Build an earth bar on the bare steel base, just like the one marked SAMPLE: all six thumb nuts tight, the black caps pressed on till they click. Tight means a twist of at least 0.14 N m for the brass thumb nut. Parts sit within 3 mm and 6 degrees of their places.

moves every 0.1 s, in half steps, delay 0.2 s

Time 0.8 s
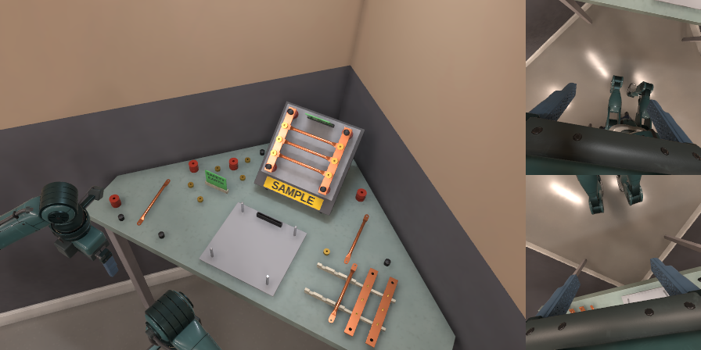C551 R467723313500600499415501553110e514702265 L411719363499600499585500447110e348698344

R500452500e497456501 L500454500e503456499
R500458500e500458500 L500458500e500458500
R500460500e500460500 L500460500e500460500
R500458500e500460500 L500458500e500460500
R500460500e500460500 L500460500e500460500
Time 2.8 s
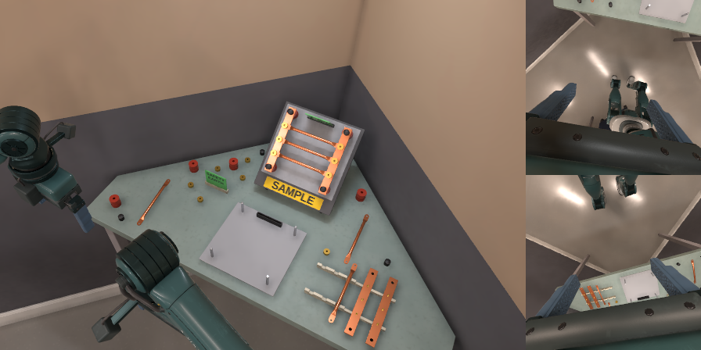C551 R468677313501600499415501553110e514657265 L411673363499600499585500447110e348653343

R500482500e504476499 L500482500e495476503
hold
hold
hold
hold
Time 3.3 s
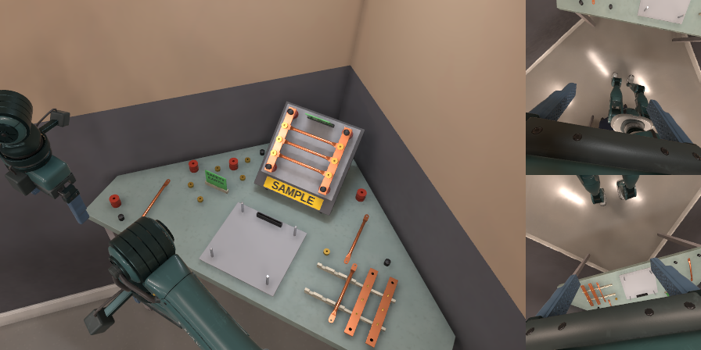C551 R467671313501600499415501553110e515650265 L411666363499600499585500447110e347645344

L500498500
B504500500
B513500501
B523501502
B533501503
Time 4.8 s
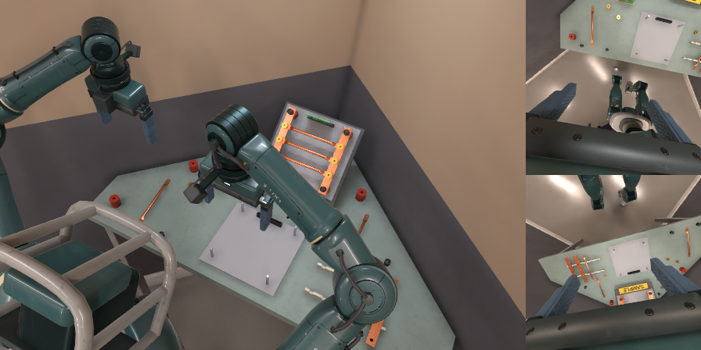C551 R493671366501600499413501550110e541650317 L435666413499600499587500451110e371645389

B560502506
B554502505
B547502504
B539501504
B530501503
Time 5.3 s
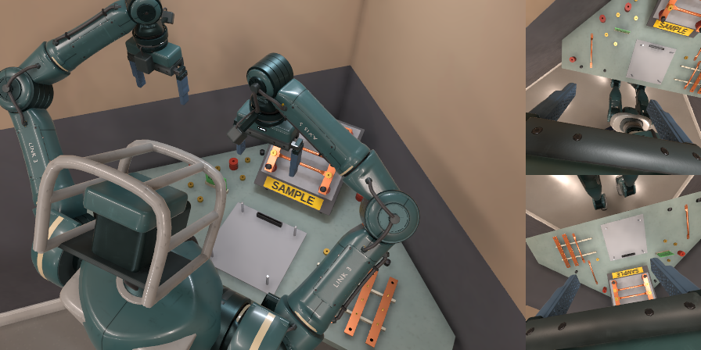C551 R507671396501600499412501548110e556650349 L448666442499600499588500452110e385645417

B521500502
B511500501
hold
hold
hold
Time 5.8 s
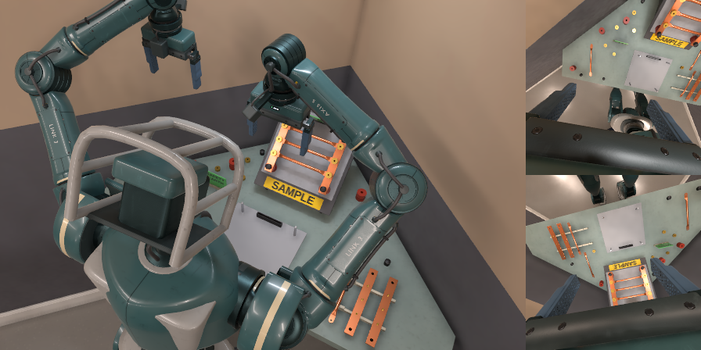C551 R512671408500600499412501547110e562650363 L453666453499600499588500453110e390645430

hold
hold
hold
hold
R515514501500508500460e511500487 L498520506500498500460e492500498
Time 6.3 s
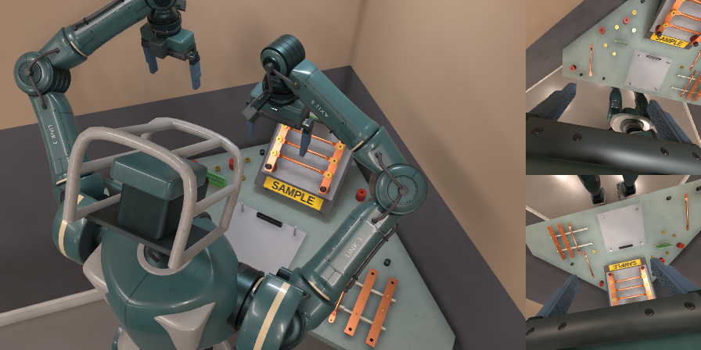C551 R512671407501600499412501547110e562650363 L453666453499600499588500453110e390645430

R532532504497518501460e522498471 L498542514503496499460e482504496
R552550509497528503460e531498456 L497564522503496499460e477516505
R565564513497536503460e533498450 L496582530503494499460e477530513
R573572515496542505465e537514457 L495596534503492499462e475538517
R575574516496546505500e539530471 L495600534503492499500e477538518
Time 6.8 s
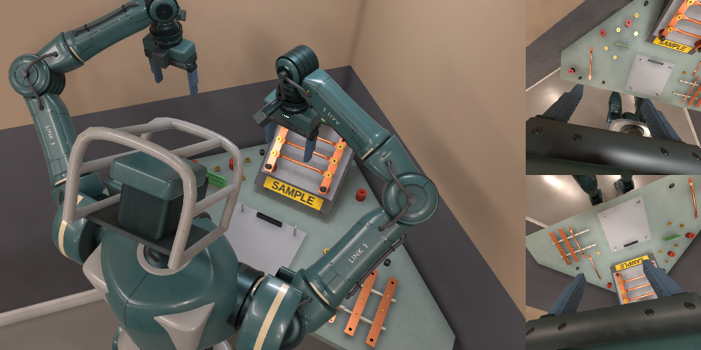C551 R520679408499600498420501560082e566650357 L452677456500600501590500455085e387647430

R574576518496550507500e540538480 L495600534505490497500e480538517
R573576520496554507500e535540482 L495598534505488497500e481544521
R570576523496558507500e531538483 L495596534505488497500
R569576527498562508500 L495598536505488497500
R568576529499566508500 L495598536505488497500
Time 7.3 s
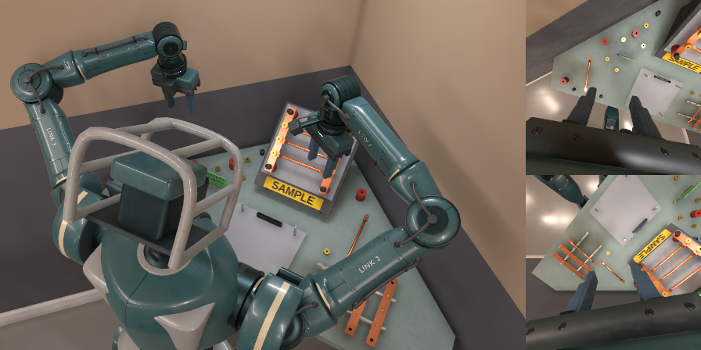C551 R540699413492600496456500590052e576657349 L451704465501600504593500464052e381658435

R567578532499570508500 L495600534507488498500
R566578536501572511500 L495600534507488498500
R562576541503572511500 L493598534507486498500e502528513
R561576545503572509500 L493598535507486498500
R557576550503572509500 L495596534505488497500
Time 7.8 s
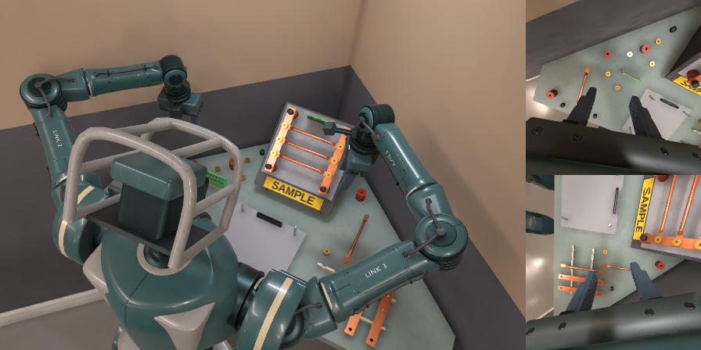C551 R558720422482598503519500598052e583668346 L449731475502600509597500475052e379668439

R555576556506572508500 L493598534504488499500e508552520
R551576563508570507500 L495598534504490499500e510556520
R547574568509566505500 L493600534504490499500
R544572571509562505500 L494598532504492499500
R540576572507558504500 L494594530504492499500
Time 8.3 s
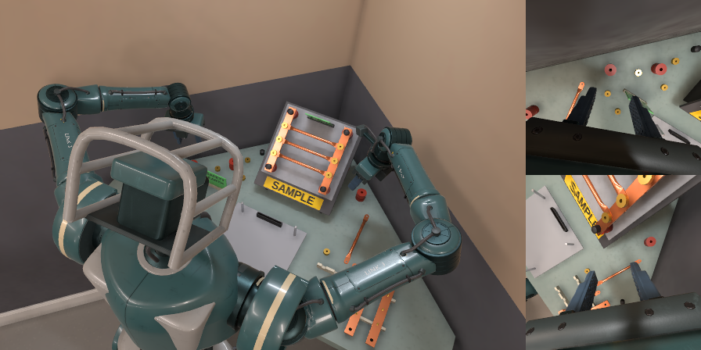C551 R573741436482596520575500566052e585678349 L448757484502599514599500486052e382680444

R538578569508554502500 L495584528504494499500
R537580567508550501500 L498566518504496499500
R535582560508546501500 L499544510503496499500e507528504
R529586552508542501500 L501520504e498518499
R522584541506538500500 L499506502
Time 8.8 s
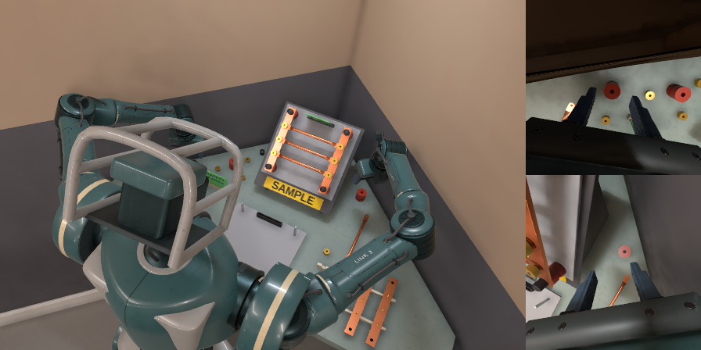C551 R584762454493594532598500520052e580689362 L447779490501599517600500492052e387690448

R512566527504528499500
R506544515504518499500
R500522506
R499506502501502498500
hold
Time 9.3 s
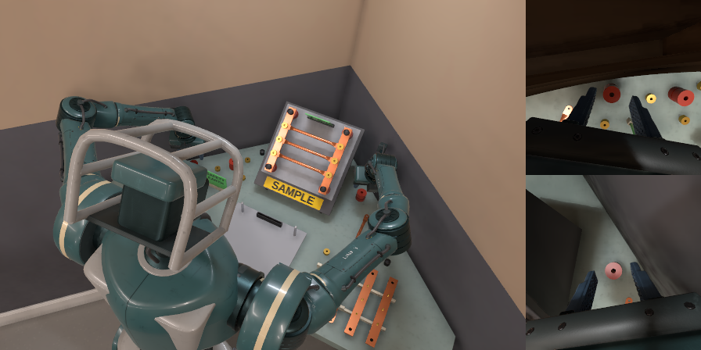C551 R588780461502593537600501493052e573701372 L447781491501599517600500493052e388693448

hold
L499516497
L498532493
L498540493
L499540496
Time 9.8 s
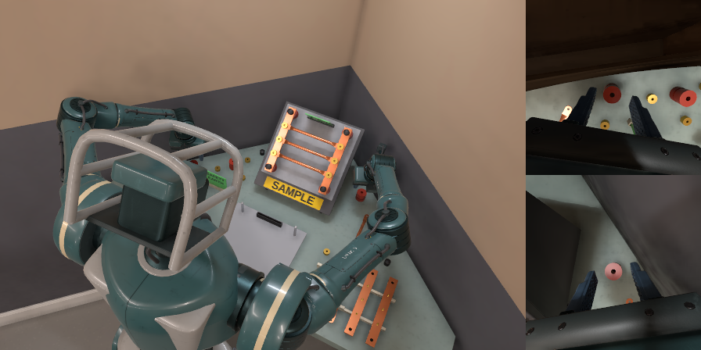C551 R588780462503593537600500493052e573702372 L446783490501599517600500493052e388693448

L501536498
L500528500
L500516500
hold
hold
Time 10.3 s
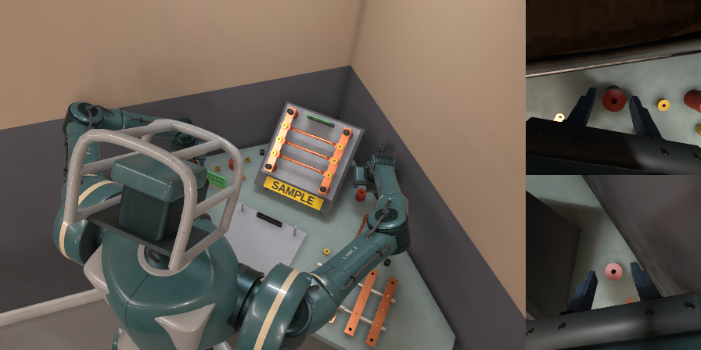C551 R588780462503593537600500493052e573702372 L446792489501599517600500493052e390698449

L500500500500500500460
L500500500500500500460
L500500500500500500460
L500500500500500500460
hold
hold
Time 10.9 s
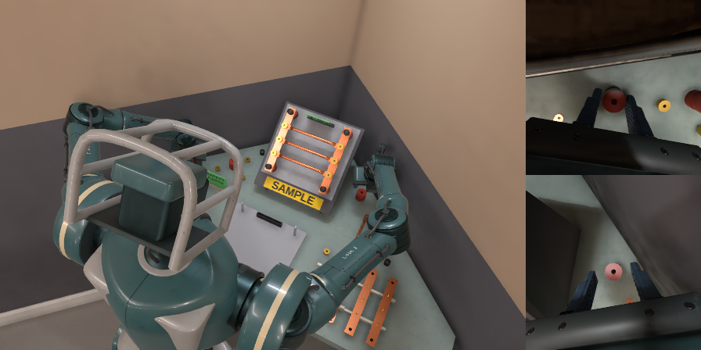C551 R588780462503593537600500493052e573702372 L446792489501599517600500493032e390698449

L500496500
L506478500
L518460497
L547452492
L578454486e550478514
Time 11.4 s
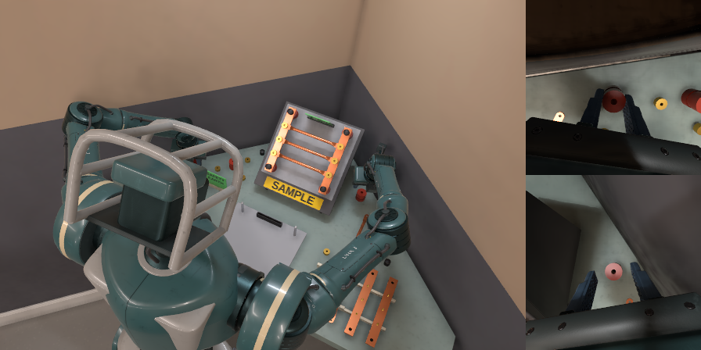C551 R588780462503593537600500493052e573702372 L447789489501598517600500493031e390698449

R500502500 L599460482e568482516
L602472479e575490514
L599478467e573494509
L595474453e574484505
L581474434
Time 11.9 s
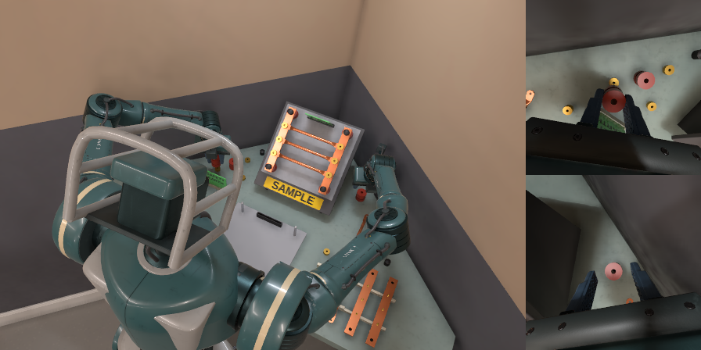C551 R588780462503593537600500493052e573701372 L469779485501599517600500493031e403693452

L565474418
L544478403
L529480398
L518484399
L514492406e524486497
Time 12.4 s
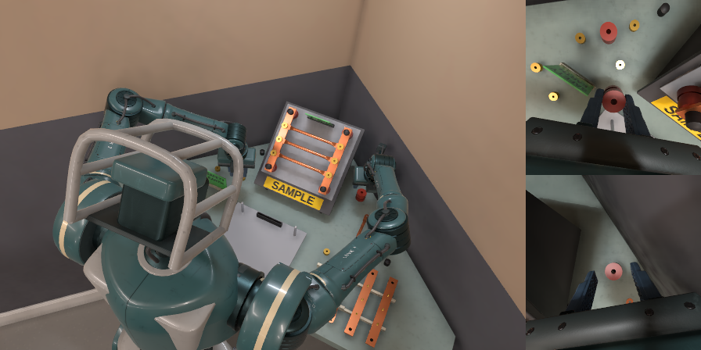C551 R588780462503593537600500493052e573702372 L487773464501598518600500493031e417689452

L511502428e524490497
L509510454
L505510478
hold
hold
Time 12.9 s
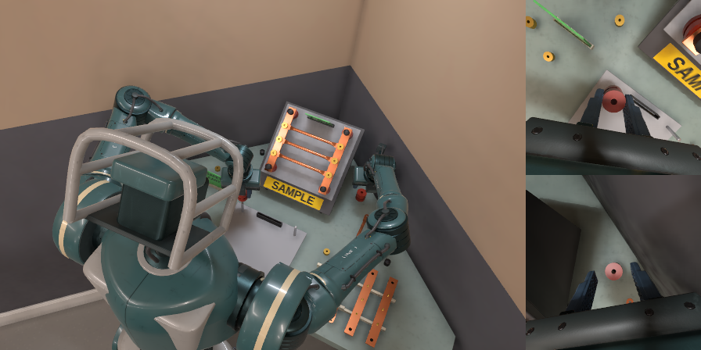C551 R588780462503593537600500493052e573702372 L490772445501598518600500493031e423687452

hold
L497514501
L496528501
L496530499
L498522499
L500516500
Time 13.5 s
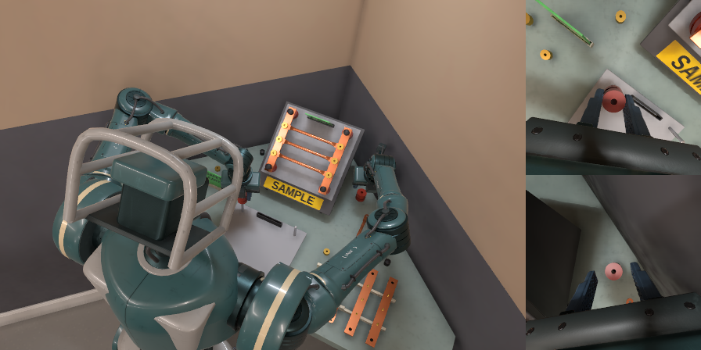C551 R588780462503593537600500493052e573702372 L490775445501598517600500493031e423689452

L500516500
L500512500
hold
hold
R498516499 L500522500
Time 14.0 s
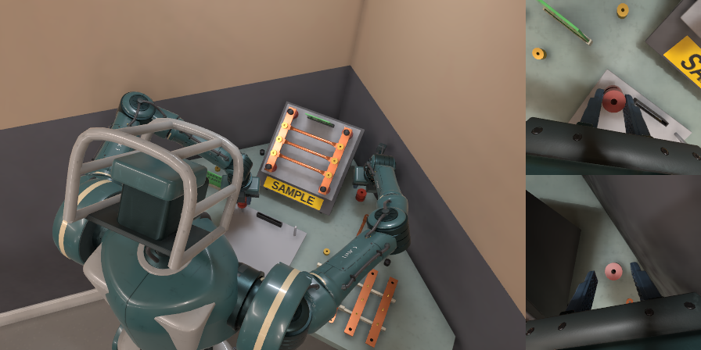C551 R588780462503593537600500493052e573701372 L490780444501598517600500493031e424692452

R496534501 L500544500
R496544501 L500550500
R496540501 L500542500500500500515e511522497
R498536499502502501500 L500524500e509506499
R500528500
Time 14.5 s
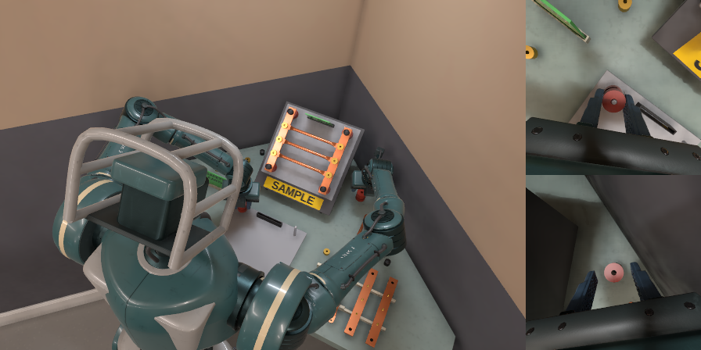C551 R588786462503593537600500493052e571705373 L490787444501598517600500493031e426696452

R500518500500500500500
hold
hold
R501500498500500500460
R501500498500500500460
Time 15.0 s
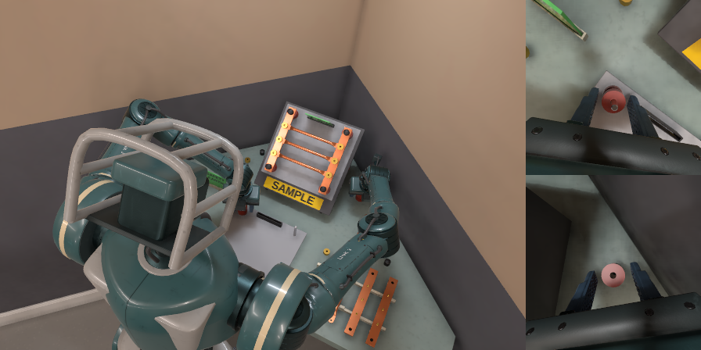C551 R587792462503593537600500493052e570710374 L490790444501598517600500493046e427697451

R502500501500500500460
R499500502500500500460
R500500500500500500466
R500500500
R501496498
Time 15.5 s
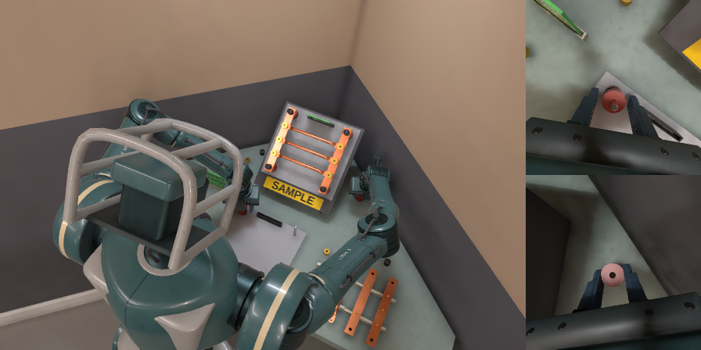C551 R587792462503593537600500493029e570710374 L490790444501598517600500493046e427697451

R497482495500498500500
R496464488500496500500 L500498500
R487454464500490500500 L500480500
R475454435500486500500e556432438 L499458502500502500506
R469462416499482502500e556434426 L496440518498510499500
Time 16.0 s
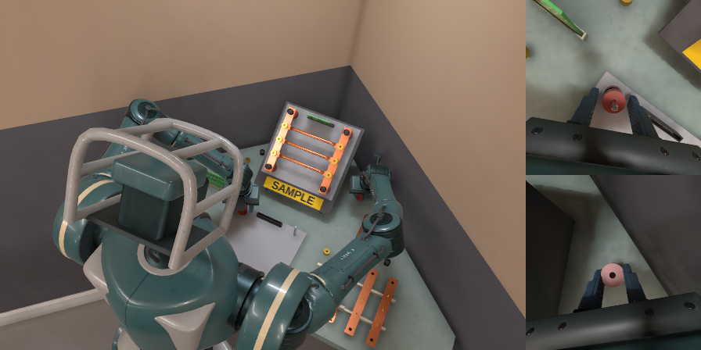C551 R587788460502593538600500494029e572706372 L490790445501598517600500493046e427697451

R463472408499478502500e547448421 L491434539496518501500e483474501
R456480408499476502500e542466417 L488444568493526502500e455472502
R449482412499474502500e535488419 L484464587491532501500
R438478421498472499500 L482478595489536503500
R426478432498470499500 L482490593491538503500
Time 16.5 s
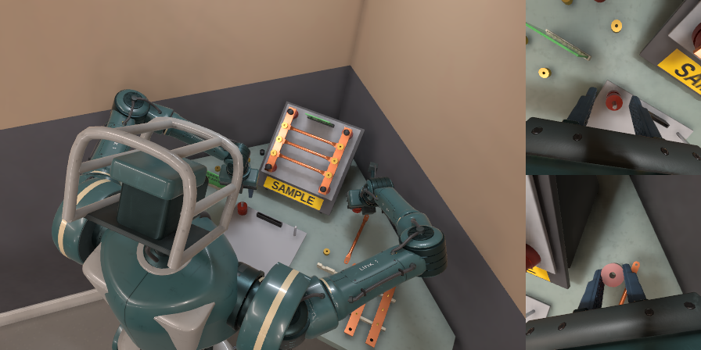C551 R579779439496592538599500511029e586691353 L488776453502599514598501481052e420689452

R414480449499470502500 L482502593491538503500
R404482465499472502500 L481506597492536506500
R400482478498474499500e497500510 L481514597494534506500
R399484488498478499500e495504522 L482524589494530504500
R404488492499482502500e489500534 L488530561497520503500
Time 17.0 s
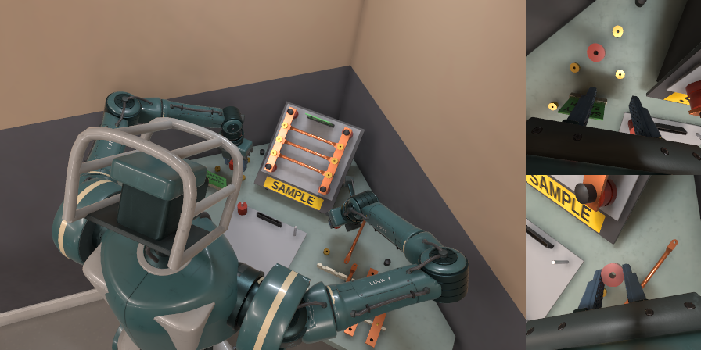C551 R558773423486592535593500537029e590688341 L484774478502600504586500449052e416693453

R413494495499484502500 L493530534499512502500
R437504494500488500500 L498520514
R459508497500492500500
R482508498 L500500500502502501500
hold
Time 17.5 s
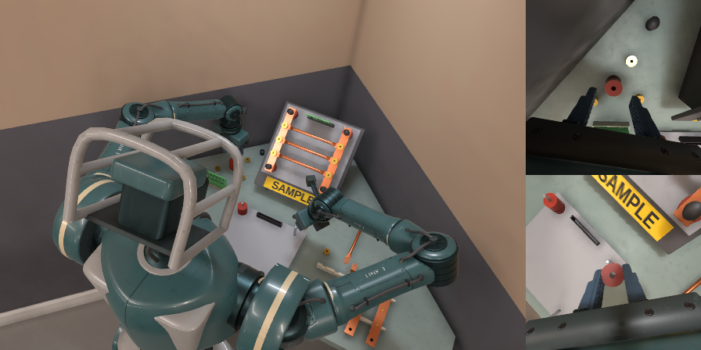C551 R535771421481593532586500551029e587688349 L481781493500600499577499436052e423701452

L500500500500500500500
R500500500
R499502502
R495514509
R493524516
R493526516
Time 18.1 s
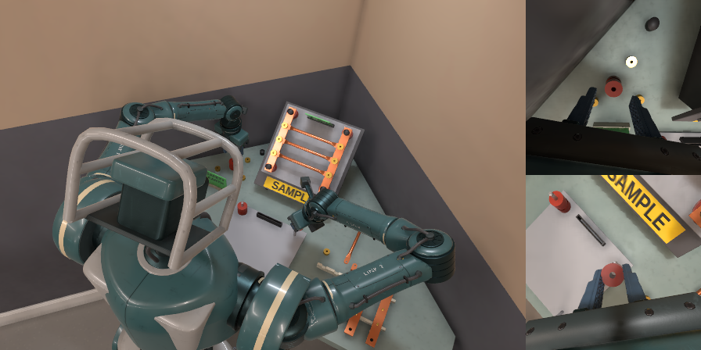C551 R532772421480593532585500553029e586689350 L481781493500600500576500436052e423701452

R494522511
R499520504
R500518500
R500512500
hold
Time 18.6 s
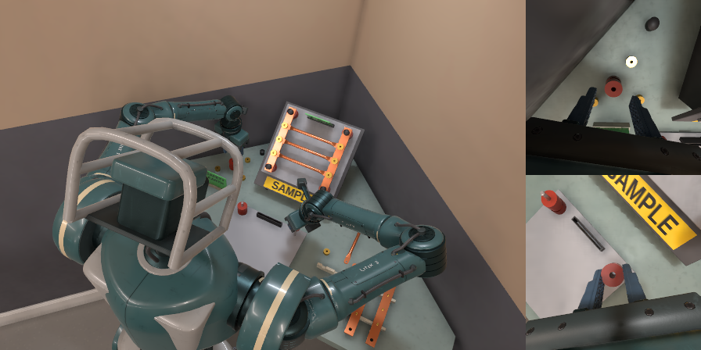C551 R531778424480593532585500553029e585692355 L481781493500600500576500436052e423701452

hold
R501522498 L500516500
R503544499 L500534500
R500550500 L500544500
R500540500500500500517e495520509 L501540503
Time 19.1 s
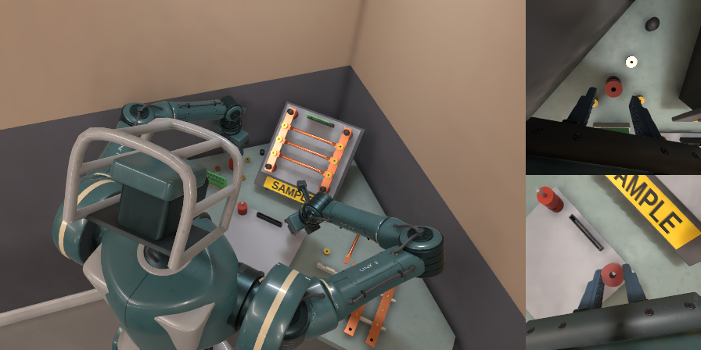C551 R531782424480593532585500553029e584694355 L481782493500600500576500436052e423701452

R500524500e495508509 L502534501
L500528500500500500460
L498518499500500500460
L501504498500500500460
L501500498500500500460
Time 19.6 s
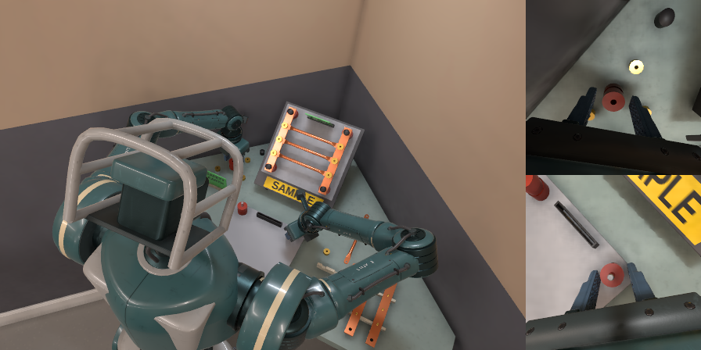C551 R531791424480593532585500553046e583699358 L481792493500600500576500436051e426708451

L500500500500500500467
hold
L500496500
L501478496500502500500e496482505
R500498500 L503456490500508500500e487464506
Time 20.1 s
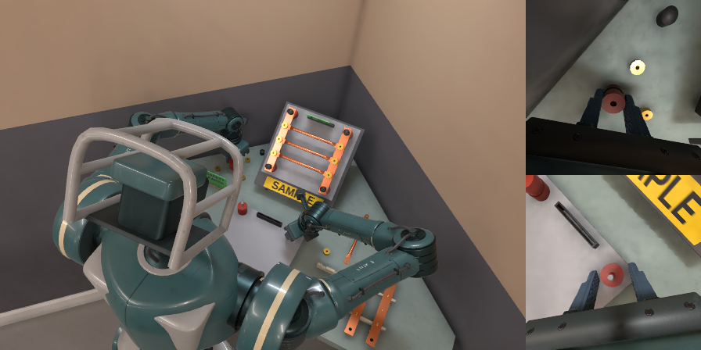C551 R531790424480593532585500553046e583699358 L481792493500600500576500435031e426708451

R501480498 L508438469500514500500
R504462495500502500497 L514432444500520500500
R520454477496512499500 L520442420500524500500
R538458456493524496500 L525456405500528500500
R557470435489534494500 L528470395499530502500
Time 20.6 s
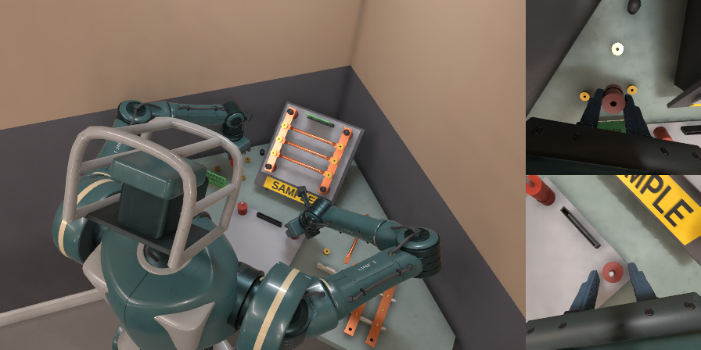C551 R532785423481593532586500551043e584696356 L483779484500600500568500427031e421699452

R567482423485540495500e524480428 L528480395497532501500e509470499
R572492416482548496500 L528488395497536501500e513478498
R572498414480554498500e518508418 L527490397500538500500e522486497
R572500414477556499500e515516416 L527494399500538500500e527490496
R573502412477556501500e508508418 L526496401498536499500
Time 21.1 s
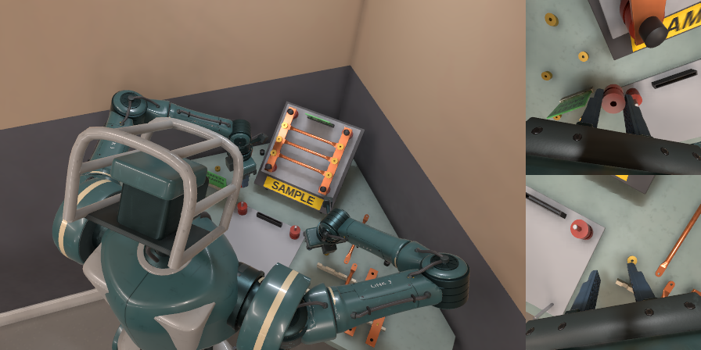C551 R548779404496597525599500517043e590690338 L490773456500600500543500410031e420691452

R570504414479554501500 L525496403498538499500
R568506415480550502500 L525496403500538500500
R565508418484542503500e494516414 L527496399500538500500
R560510427488534504500e492516422 L527496397500536500500
R545514445491524503500e490510446 L528496395497536501500
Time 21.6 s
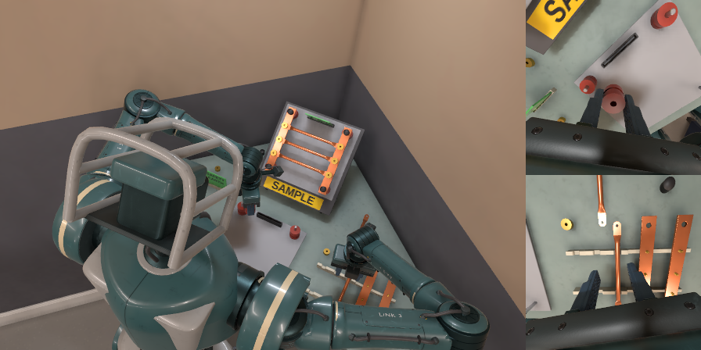C551 R567779381502600506595500468043e592693315 L497771430500600500509500400031e428689451

R528516465493516502500 L528498394497534501500
R514512483 L528500394500530500500
L528500394500528500500e574500465
R500500500500500500500 L525502399500526500500
L524504407500522500500
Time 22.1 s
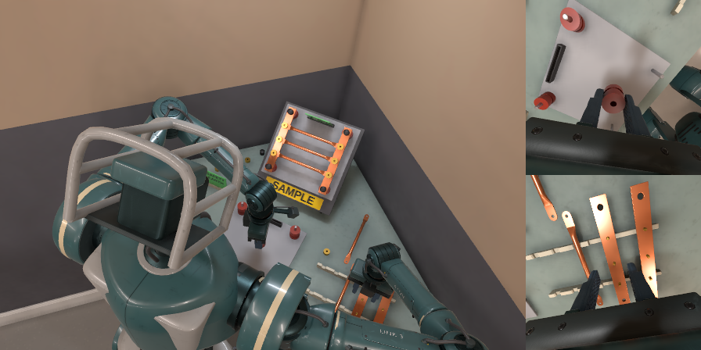C551 R576782370500600500588500453043e590696302 L504771401500600500478500403031e446690445

L519510428498516499500
L513512454498510499500
L505508478
hold
hold
